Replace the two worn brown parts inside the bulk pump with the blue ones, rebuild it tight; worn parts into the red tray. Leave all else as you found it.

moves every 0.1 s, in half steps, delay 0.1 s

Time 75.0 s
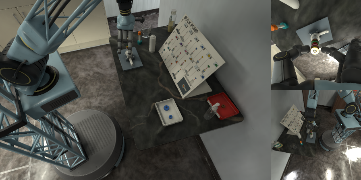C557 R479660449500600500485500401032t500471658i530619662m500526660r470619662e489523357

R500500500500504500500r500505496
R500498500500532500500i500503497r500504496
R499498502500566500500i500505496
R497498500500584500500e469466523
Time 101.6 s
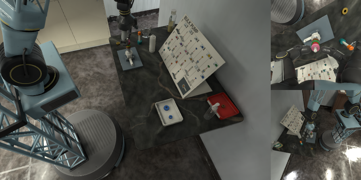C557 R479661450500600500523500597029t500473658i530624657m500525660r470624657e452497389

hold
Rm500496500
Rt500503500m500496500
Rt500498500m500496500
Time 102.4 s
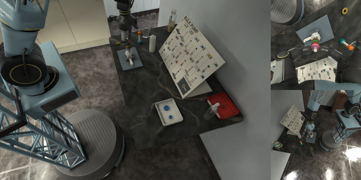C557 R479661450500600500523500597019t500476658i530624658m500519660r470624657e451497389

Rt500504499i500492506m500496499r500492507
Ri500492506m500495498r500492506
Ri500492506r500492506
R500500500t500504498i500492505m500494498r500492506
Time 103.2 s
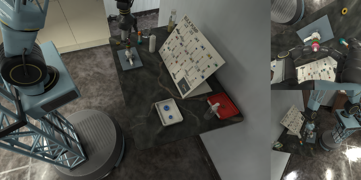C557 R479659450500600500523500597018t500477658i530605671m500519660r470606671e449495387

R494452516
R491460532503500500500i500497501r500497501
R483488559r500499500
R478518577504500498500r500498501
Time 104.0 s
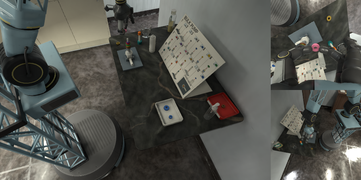C557 R473657469501600504523496597018t500477658i530595676m500519660r470598675e449499397

R487566542504500498500
R484582552504500498500
R483592559504500498500
R483594559505500497500
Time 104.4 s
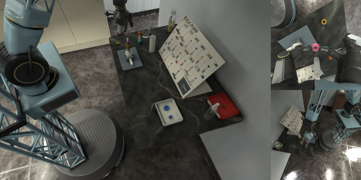C557 R471672479501600506524494597018t500477658i530595676m500519660r470597676e453511412

R483592559507500498500
R484588555507500498500
R491576535
R496562517
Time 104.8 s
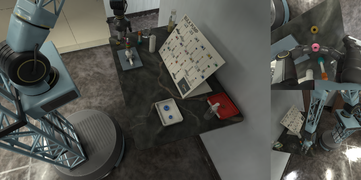C557 R467692492501600509524491597018t500477658i530595676m500519660r470597676e454525428

R499540507
R500524500t500503499m500496498r500499500
R500510497t500501499m500498499
Rt500499500m500501500r500501500
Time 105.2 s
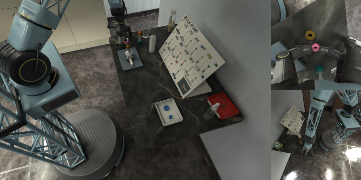C557 R467700493502599510524490597018t500477658i530595676m500519660r470596676e454529432

R500500500r500501500
Rt500498500m500502500
Rm500502500
Rt500497500m500503500
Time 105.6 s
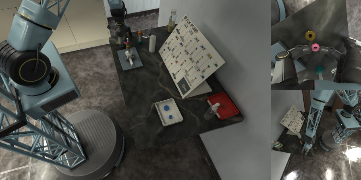C557 R467700493502599510524490597023t500475658i530595676m500521660r470598676e454529432

hold
Rm500502500
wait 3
R500486500
R500468497t500503500i500530481m500498500r500527481
R503440487i500529482m500497499r500526482e501458459
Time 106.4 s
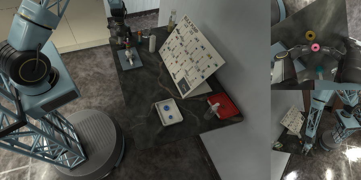C557 R467698493502599510523490597026t500474658i530595676m500523660r470598675e454527430

R508416472497500500500t500504499i500517489m500494498r500516489e503442439
R514404454496500502500t500501500i500508493m500499500r500509493
R517404441496500502500t500501499i500502498m500497499r500502498
R519406435495500503500t500500501i500505496m500502501r500504497
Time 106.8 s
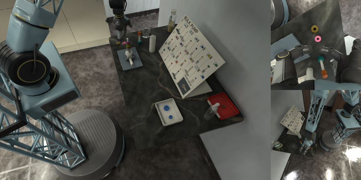C557 R469680485502600509523491597019t500477657i530621660m500519659r470622659e453512415

R520406435495500503500
R518412439495500503500
R515422447495502503500
R511444457
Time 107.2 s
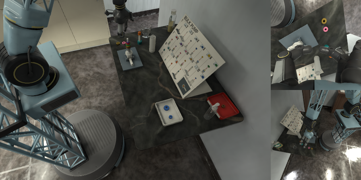C557 R473660472501600506523494597020t500477658i530625657m500520660r470625657e449500397

R510466467496500502500
R512478468
R510482467496500502500
R509482463496500502500
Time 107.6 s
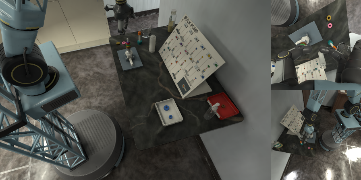C557 R475653464501600504524496597020t500477658i530625657m500520660r470625657e447495390

R512484462496500502500
R514490454496500502500
R516498448494500500500
R511512460
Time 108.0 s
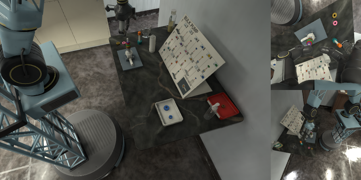C557 R478650454500600501524499597020t500477658i530625657m500520660r470625657e446493384

R507522480
R504518493
hold
hold
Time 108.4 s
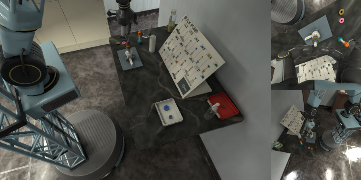C557 R479653450500600500524500597020t500477658i530625657m500520660r470625657e447494384

hold
hold
hold
hold
R500510500
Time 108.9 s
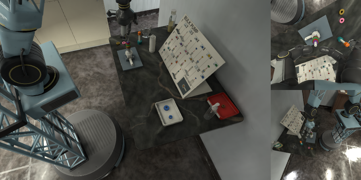C557 R479653450500600500524500597020t500477658i530625657m500520660r470625657e447494384

R500520500
R500534500
R500542500
R500536500
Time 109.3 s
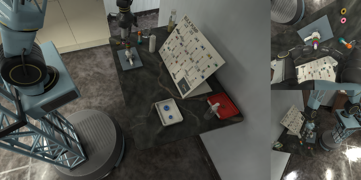C557 R479660450500600500524500597020t500477658i530625657m500520660r470625657e451497388

R500524500
hold
R500502500
hold
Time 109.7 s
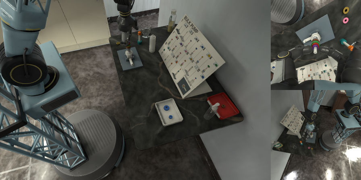C557 R479663450500600500524500597020t500477658i530625657m500520660r470625657e452498390

Rt500504500m500497500
Rt500506500m500495500
hold
Rt500504500m500495500
Rt500499499m500495500
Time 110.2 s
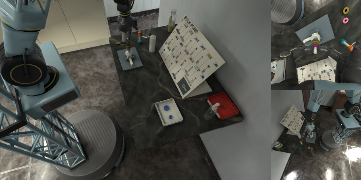C557 R479663450500600500524500597012t500481659i530625657m500516660r470625657e452498390

Rt500500499m500499499
Rt500502498i500498502m500496498r500498502
Ri500494505m500497497r500494505
Rt500504498i500492507m500496498r500492507
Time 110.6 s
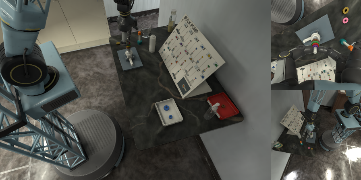C557 R479663450500600500524500597011t500481658i530621660m500515659r470621660e452498390

Ri500492507m500495498r500492507
Rt500504498i500492506r500492506
Ri500492506r500492506
Ri500493505r500493505
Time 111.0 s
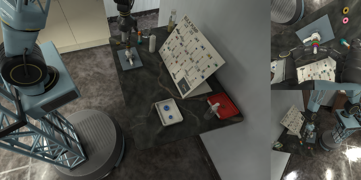C557 R479663450500600500524500597010t500481658i530612668m500515660r470612667e452498390

R500496500i500493504r500493505
R498486499
R498468499t500504498i500496502r500498501
R500448500i500494503r500501500
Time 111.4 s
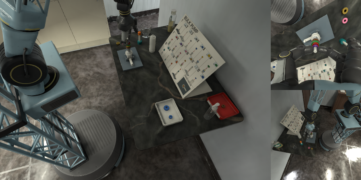C557 R479660450500600500524500597010t500481658i530605671m500515660r470606671e450497388

R501442508i500493504m500494497
R499450523502500501500r500499500
R499474547503500500500i500495502r500499500
R500502574504500498500
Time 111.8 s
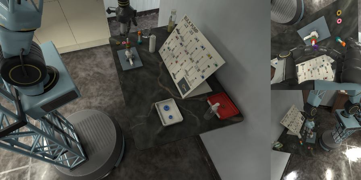C557 R479650455501600502524498597010t500481658i530598675m500515660r470603673e446493385

R498520578504500498500
R499524565506500500500i500498501e527528536
R499526547
R500538540
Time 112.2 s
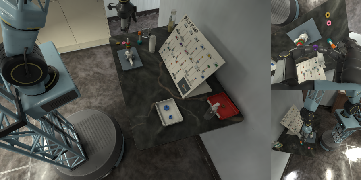C557 R479655470501600504524496597010t500481658i530596676m500515660r470601674e451499394

R498558546504500498500
R501580551
R501594554504500498500
R500600558507500498500
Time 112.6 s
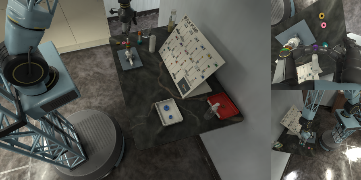C557 R479671481501600506524494597010t500481658i530595676m500515660r470601674e457511408

R498598557
R500596555505500497500
R500588545
R499574526504500498500
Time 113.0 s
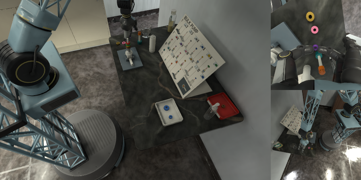C557 R478692493502600508524491597010t500481658i530595676m500515660r470601674e461527424

R502552510
R500532503
R500516500t500502499m500497498r500503498
Rt500499500m500499500r500501500
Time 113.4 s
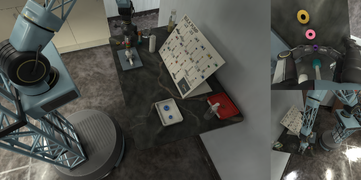C557 R478700494502600510524490597010t500481658i530595676m500515660r470601675e462533428

Rm500501500
hold
R500502500t500498500m500502500
Ri500502499m500503500
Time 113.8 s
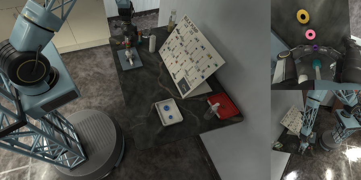C557 R478700494502599510524490597012t500480658i530595676m500515660r470602674e462533428

R500500500t500498500i500506497m500503500r500504498
Ri500507496m500503500
Ri500507496r500504497
Ri500514492r500508494
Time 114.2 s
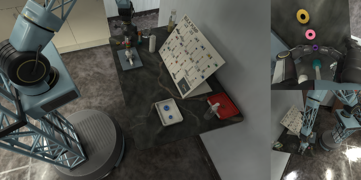C557 R478700494502599510524490597017t500479658i530601673m500519660r470604673e462533428

Ri500517489r500515489
Ri500517488r500515489
Ri500512491
Ri500508494r500514489
